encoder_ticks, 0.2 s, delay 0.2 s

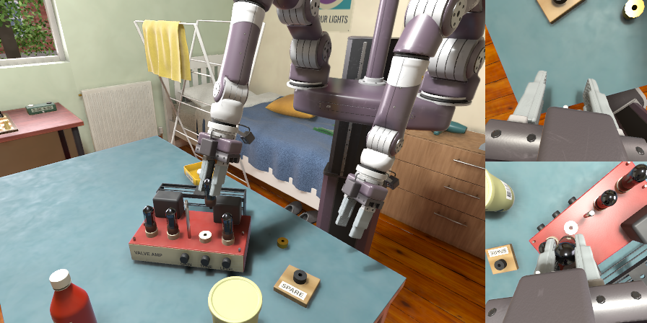R joints 11 41 15 102 121 1 -121, 527 -275 209, 37 -6 -93, -18 -98 -1, 24. L joints -26 16 80 74 3 -12 -29, 386 32 107, 34 -15 -93, -75 -64 -17, 50. Torso joints 969. Base. Camera 1017 51 573, -80 -39 -45, -45 90 1
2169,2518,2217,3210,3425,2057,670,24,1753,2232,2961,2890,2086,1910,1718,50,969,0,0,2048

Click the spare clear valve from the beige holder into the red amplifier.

2170,2517,2270,3152,3422,2051,674,12,1752,2231,2961,2891,2090,1909,1716,50,969,0,0,2048
